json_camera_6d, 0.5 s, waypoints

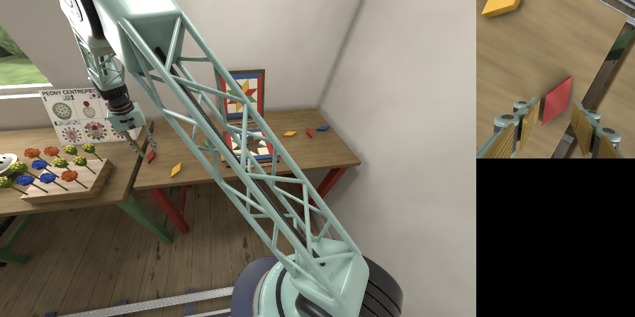R -484 -47 845, 0 67 74, -89 34 -31, 52. Base. Camera 653, 0 -67 -74
{"arm": {"position": [-0.484, -0.047, 0.845], "rotation": [0.459, 0.662, -0.593, -0.888, 0.342, -0.307], "gripper": 0.052}, "base": [0.000, 0.000, 0.000]}

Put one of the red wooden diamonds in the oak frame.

{"arm": {"position": [-0.484, -0.036, 0.858], "rotation": [0.459, 0.662, -0.593, -0.888, 0.341, -0.307], "gripper": 0.052}, "base": [0.000, 0.000, 0.000]}
